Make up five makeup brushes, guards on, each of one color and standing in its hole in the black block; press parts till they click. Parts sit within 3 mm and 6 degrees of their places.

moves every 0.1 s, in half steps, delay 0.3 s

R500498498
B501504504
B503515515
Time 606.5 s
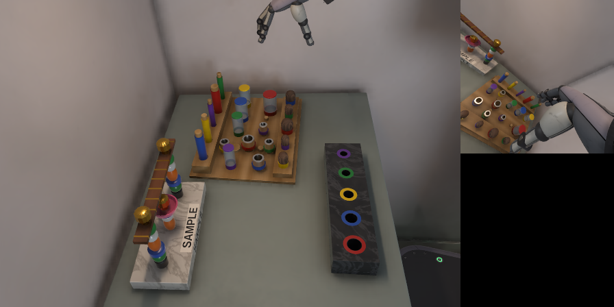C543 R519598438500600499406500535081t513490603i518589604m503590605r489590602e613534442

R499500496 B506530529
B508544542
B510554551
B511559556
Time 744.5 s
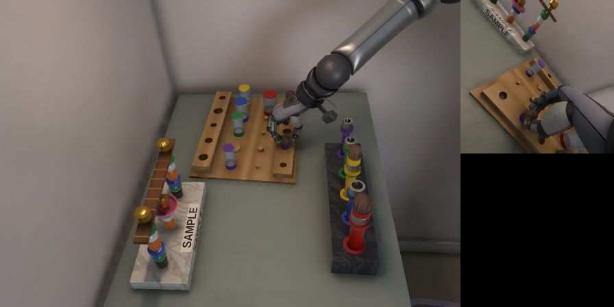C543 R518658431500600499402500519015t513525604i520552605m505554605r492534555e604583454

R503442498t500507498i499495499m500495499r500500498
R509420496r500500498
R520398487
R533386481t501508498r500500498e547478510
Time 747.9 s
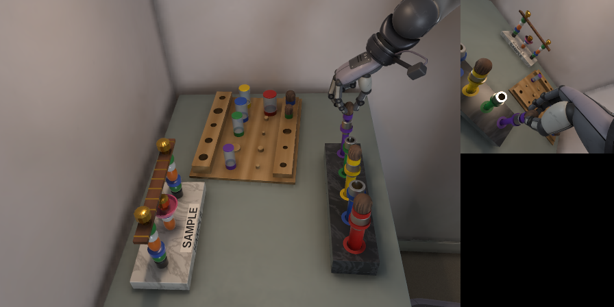C543 R549626415504600501401504514010t513528604i520549605m503552605r492536547e629583459

R501528502
Ri498485494m502486494
hold
hold
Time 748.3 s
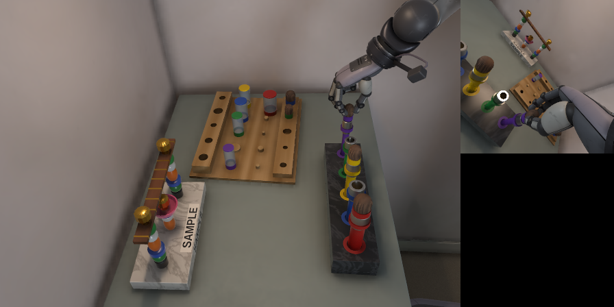C543 R549628415504600500401504514010t513528604i520549605m502551604r492536547e629584460

hold
hold
R500522503492500496500
R501524504488500497500
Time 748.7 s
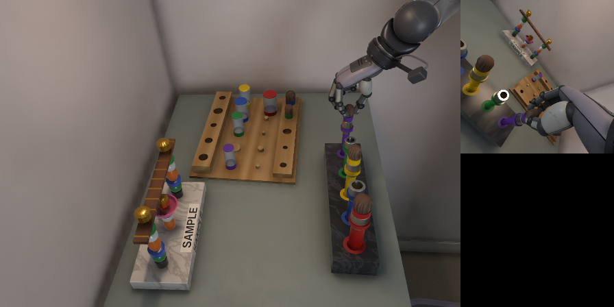C543 R549628415503600500401503514009t514528604i522548605m504552604r492536547e629585460

R502524509483500497500
R502524509482500499500
R502526509480500497500
R502526509480500497500
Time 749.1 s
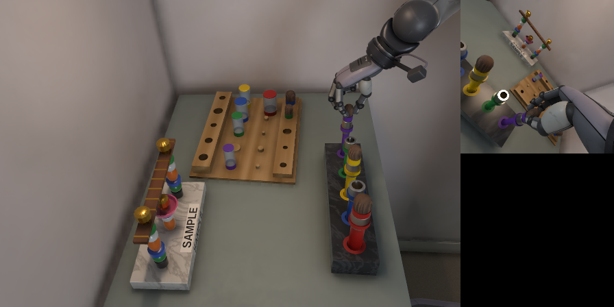C543 R549628415503600498401504514008t514529603i523547605m504552604r492536547e630586460

R499520506486500498500
hold
hold
hold
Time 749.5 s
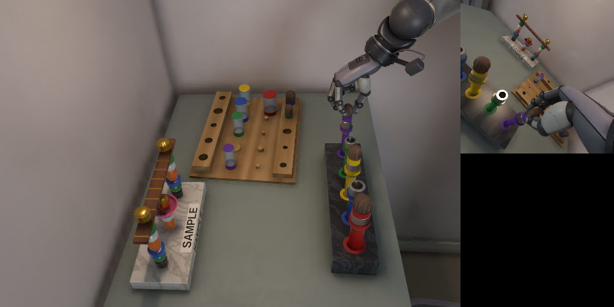C543 R549629417503599488401504513008t514530603i523547605m504553605r492536547e634590460

R500514493509500496500
R499508488519500496500t502521491i496490496m501488495
R498504484525500494500t501507498i498497499m500496499
R497502485524500495500t500499500i500501500m500501500
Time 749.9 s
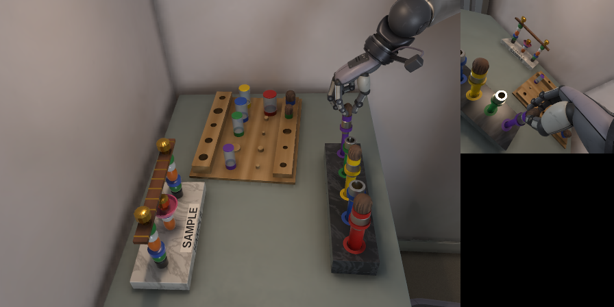C543 R549629417502599485401504513008t514530603i523547605m504553605r492536547e635591460

R496502488518500497500t500498500i500502500m499502500
Rt500497500i500503500m500503500
Rt500497500i501504500m500504500
Rt500492500i500511500m501508500r500499504
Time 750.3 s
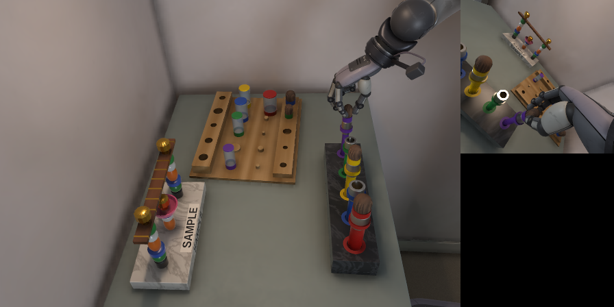C543 R549629416504600496401505514010t513528604i523548605m504554605r492536547e631586460

Rt500493501i499509500m501505500
R499496498i497506500m501501500r500500505
R500484500r500499505
R496468505t499497500i498502500m501500500
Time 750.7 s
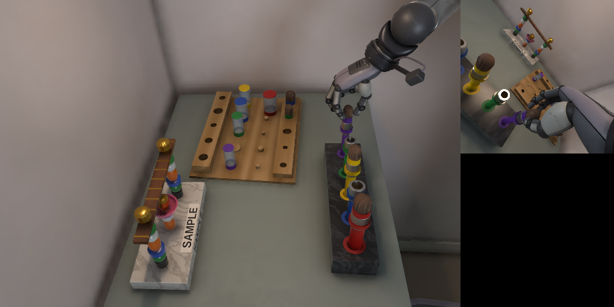C543 R549629415505600500401505514017t513525603i523552605m504558605r492536547e629584460

R487456520r500499503
R477454539
R460470567500500503500t500499500
R446494592
